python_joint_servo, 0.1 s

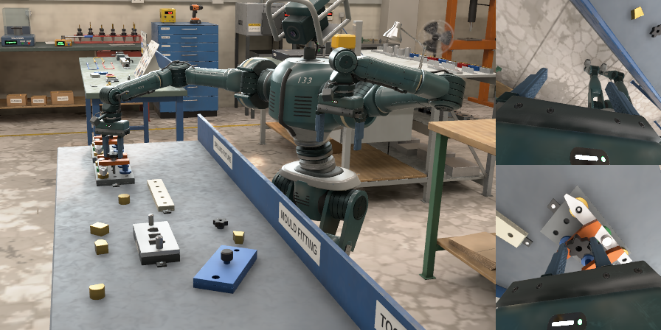R joints 98 75 -108 79 -86 81 154, 446 -527 94, 0 0 -100, 48 -88 0, 43. L joints 148 77 -124 117 -69 105 -140, 339 358 285, 0 0 -100, 0 -100 0, 110. Torso joints 447. Base. Camera 1629 1293 666, -69 -67 -27, -70 71 2
right.servo_j([1.707, 1.308, -1.876, 1.374, -1.500, 1.406, 2.694])
right.gripper.move(0.043)
left.servo_j([2.586, 1.346, -2.166, 2.051, -1.202, 1.830, -2.451])
left.gripper.move(0.110)
torso.move(0.447)
base.move(0.000, 0.000, 0.000)

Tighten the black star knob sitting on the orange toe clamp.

right.servo_j([1.706, 1.318, -1.874, 1.384, -1.503, 1.392, 2.690])
right.gripper.move(0.051)
left.servo_j([2.586, 1.345, -2.166, 2.051, -1.202, 1.830, -2.450])
